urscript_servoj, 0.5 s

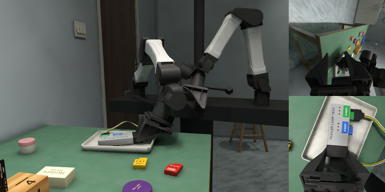R joints 39 62 57 64 114 -82, 501 -82 27, 22 -35 -91, -85 -53 0, 60. L joints 64 9 139 4 137 -23, 310 100 88, 80 3 -60, 58 26 78, 55. Camera 1193 294 293, -88 -44 -16, -44 90 -3
servoj([0.6835, 1.0783, 1.0013, 1.1123, 1.9915, -1.4373]) # right
rq_move(53) # right
servoj([1.1120, 0.1609, 2.4250, 0.0653, 2.3877, -0.3972]) # left
rq_move(68) # left

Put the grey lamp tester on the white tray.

servoj([0.6834, 1.0783, 1.0027, 1.1082, 2.0072, -1.4398]) # right
rq_move(2) # right
